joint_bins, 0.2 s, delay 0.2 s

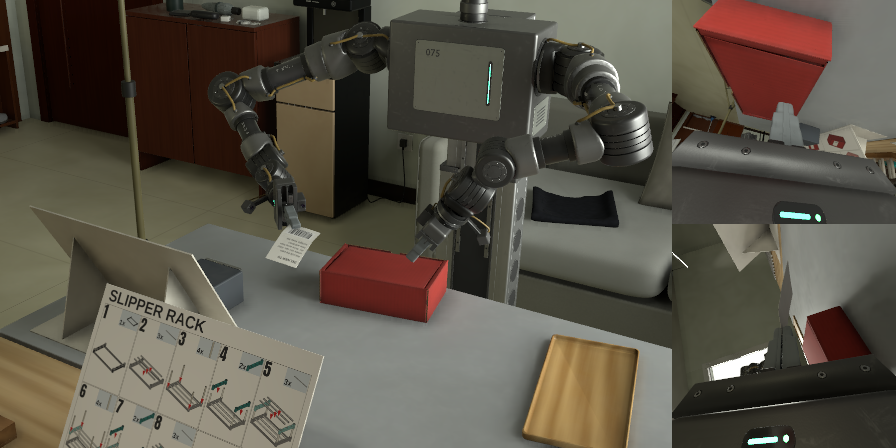R joints 39 67 -91 119 26 -3 -36, 483 -233 904, 71 68 -19, -16 -10 -98, 0. L joints 87 31 -106 108 -40 3 78, 479 51 896, -3 -58 -82, 100 4 -7, 0. Torso joints 740. Base. Camera 2063 701 1684, -82 -43 -39, -47 88 1

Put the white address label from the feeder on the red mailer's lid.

124 108 119 138 139 112 107 0 127 128 128 128 128 127 128 0 129 128 128 128
